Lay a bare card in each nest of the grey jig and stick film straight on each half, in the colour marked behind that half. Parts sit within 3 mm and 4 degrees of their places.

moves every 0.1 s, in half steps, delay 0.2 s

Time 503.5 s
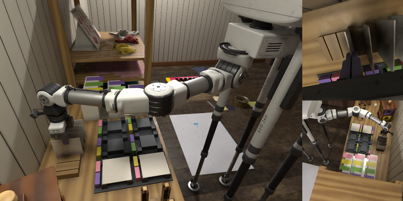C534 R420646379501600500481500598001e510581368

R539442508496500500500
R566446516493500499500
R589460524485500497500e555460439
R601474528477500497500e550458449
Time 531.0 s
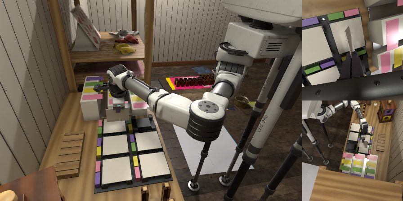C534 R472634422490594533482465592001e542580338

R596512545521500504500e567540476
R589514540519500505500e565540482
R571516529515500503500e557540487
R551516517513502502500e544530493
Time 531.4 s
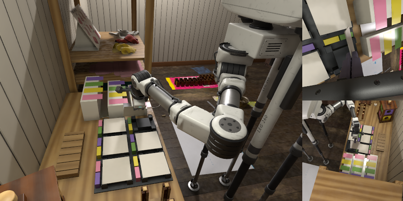C534 R489636430486588545483453587001e552586334

R527514508
R508506502503500501500
hold
R500500500
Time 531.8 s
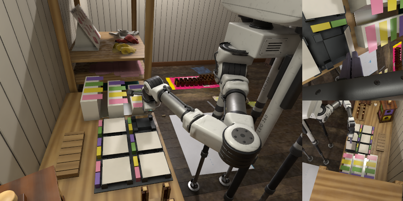C534 R498638434485585551485447583001e562593332

hold
R501504502
R500512504
R501516506
R500514504
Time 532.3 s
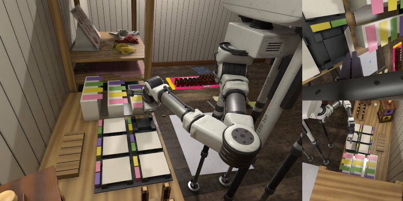C534 R498639434485585551484447583001e562593332

R502510503
R503506505
R501504506498502497500
R496504505500504491500
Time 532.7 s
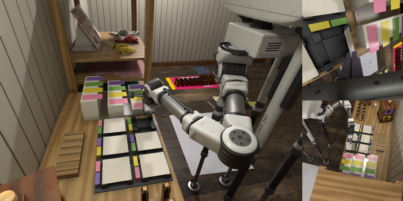C534 R498642435485585551484447583001e562594332

R493504504501506490523
hold
hold
hold
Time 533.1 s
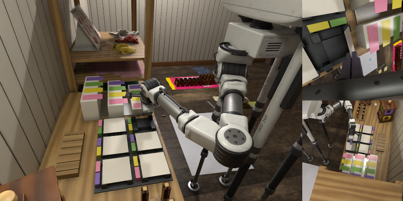C534 R497642435489585551484448584001e558594333

hold
hold
R501506490
R505518476
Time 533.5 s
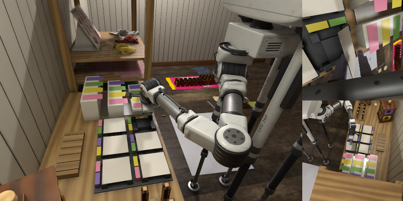C534 R497642436490585551484448584024e558594333

R507530464
R507536459
R506540462e540512494
R506542469e532510496
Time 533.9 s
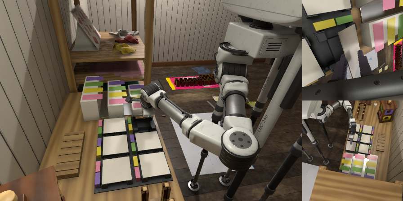C534 R499647430490585552484447584024e565597332

R504540475
R503538480
R502532487
R502526492
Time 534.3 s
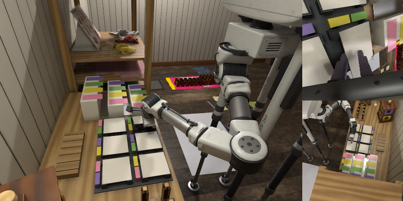C534 R499655424490585552484447584024e571599331

R502520495
R501516493
R501510490
R502504487
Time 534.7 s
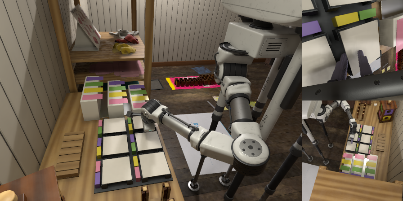C534 R500659423490585552484447584024e572601332

R503500489
hold
hold
hold
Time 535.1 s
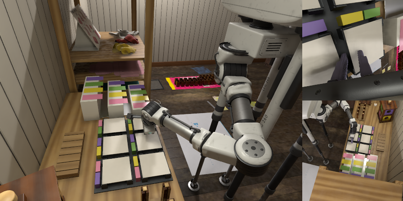C534 R500660421490585552484447584024e574602331

R495480507497500499500
R487460514495500498500
R475440525492500498500e438458500
R463436537487500498538
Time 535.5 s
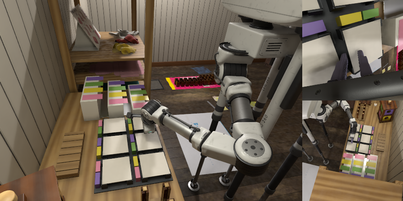C534 R500658422490586551484448584024e573601331

R450442553482500496500
R436458566476500495500
R427472575475500496500e341444568
R426480576475500496500e350446584
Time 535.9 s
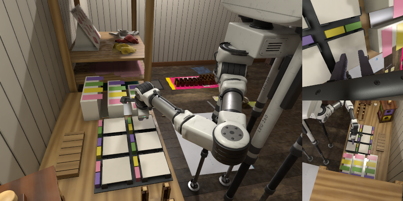C534 R492646430492591542483458589034e557592333

R427484578475500496500e363448595
R426486576472500495500
R426488576472500495500
R426486576475500496500
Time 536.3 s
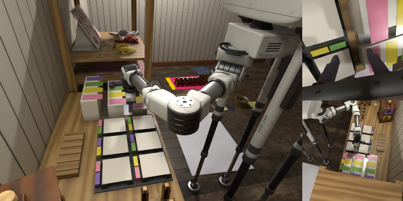C534 R477643445496597524482475595062e527581349

R429492574477500497500
R435496568480500497500e436478614
R446502555485500497500
R461504540490500499500
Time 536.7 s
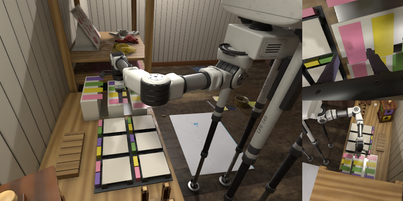C534 R463641460499600507481493598062e507575372

R479506521496500500500
hold
hold
hold
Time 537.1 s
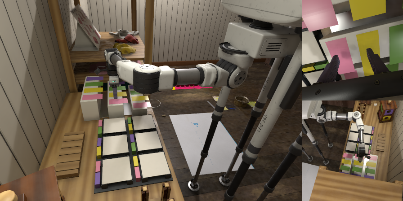C534 R456641467500600500481500598062e500573388

B499498500
B498493500
B496486500
B494479500
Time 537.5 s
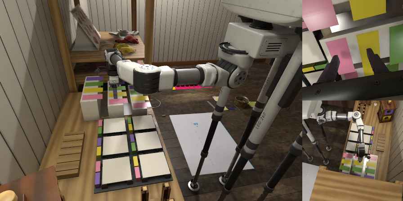C534 R456641467500600501481499598062e500573388

B492472499
B490467499
B488462499
B487459500
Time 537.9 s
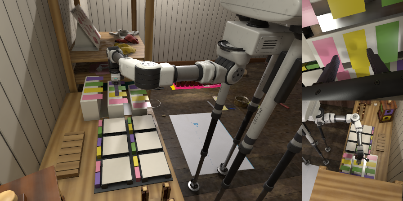C534 R457641476500600501481499598062e500573395

B487457500
B487456500
B487457499
B488459499
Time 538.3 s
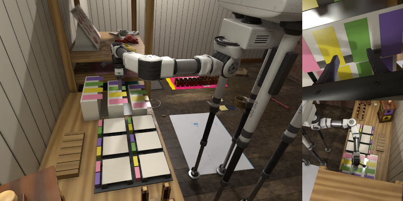C534 R459641496500600500481500598062e503573417

B489463499
B491468500
B492474500
B494481500
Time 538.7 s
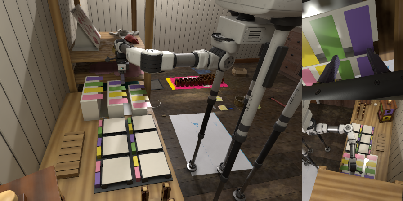C534 R461641512500600500482500598062e504573433

B496488500
hold
hold
hold
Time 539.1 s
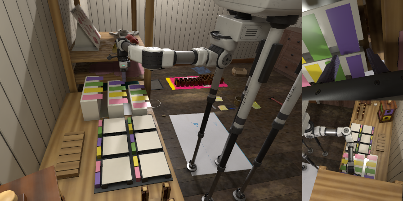C534 R462641518500600500482500598062e505573438

hold
hold
R497520495498500501500
R494540490497498499500
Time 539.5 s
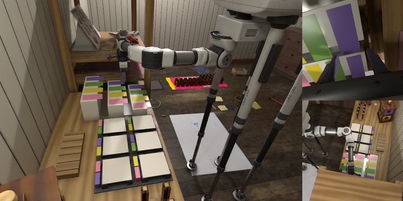C534 R461641518500600500482500598062e505573438

R491548489497498499500
R491538496
R495522498
hold
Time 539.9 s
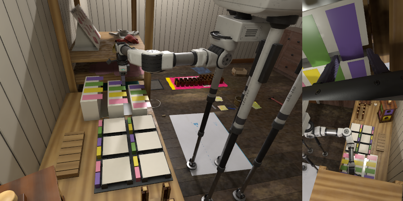C534 R460648516500600499481501598062e505577438

hold
R500498500500500500484
hold
R500500500
hold
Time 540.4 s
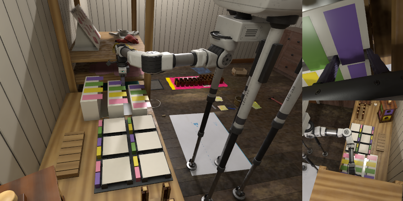C534 R460650516500600499481501598061e505578439

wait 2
R500500500500500500495
R500494500
R500488500
hold
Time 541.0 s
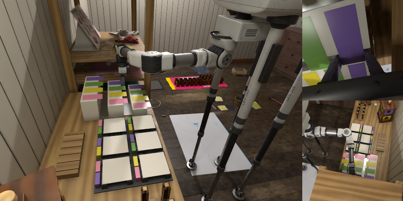C534 R460650516500600499481501598050e505578439

R501490502
R501494502
hold
hold
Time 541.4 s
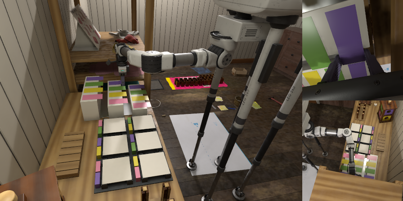C534 R460649516500600499481501598050e505578439

R504496503
hold
R505496502
R505498502
